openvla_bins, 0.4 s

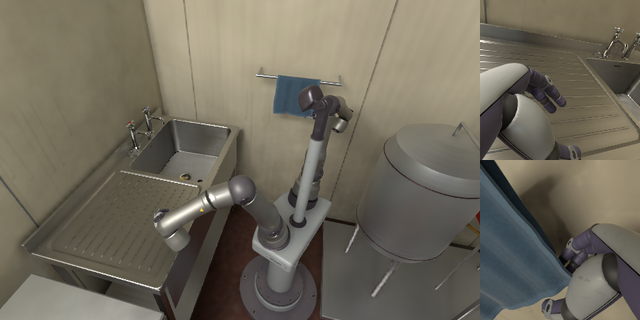R 431 -281 1681, -79 -7 60, 54 -54 65, 42, tips 17 22 137, 25 81 138, 6 80 138, -14 81 134. L -285 237 1168, 20 2 98, 97 17 -20, 59, tips 17 -13 137, 26 -89 138, 6 -89 138, -15 -90 134. Camera 1953, 1 -77 -64

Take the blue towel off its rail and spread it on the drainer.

127 128 128 128 128 128 93 128 131 128 128 125 128 128 126 128 128 126 128 128 128 128 128 128 128 144 128 128 128 128 128 128 128 128 128 128 128 128
